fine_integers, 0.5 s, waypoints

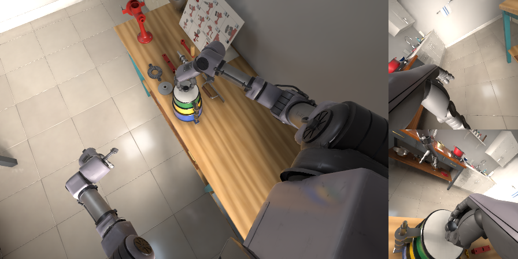R 473 -412 217, -1 5 -100, 82 57 2, 19, tips 15 28 124, 22 62 126, 5 61 125, -12 42 56, -28 40 51. L 621 46 123, 0 0 -100, -100 0 0, 96, tips 15 12 123, 26 -105 124, 5 -106 125, -16 -106 122, -40 -102 103. Base. Camera 189 -45 971, 18 -28 -94, -84 -54 0
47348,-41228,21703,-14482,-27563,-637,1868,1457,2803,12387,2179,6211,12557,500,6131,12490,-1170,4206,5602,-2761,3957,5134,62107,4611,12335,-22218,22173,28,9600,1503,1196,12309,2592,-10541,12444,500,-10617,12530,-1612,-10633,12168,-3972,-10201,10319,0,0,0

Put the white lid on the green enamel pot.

47354,-41229,21591,-14489,-27566,-617,2065,1506,2737,12389,2179,6258,12586,500,6241,12495,-1176,4180,5596,-2779,3935,5161,62113,4590,12336,-22220,22173,23,9600,1500,1194,12310,2592,-10540,12445,500,-10616,12531,-1612,-10633,12168,-3972,-10201,10319,-2,-19,-1
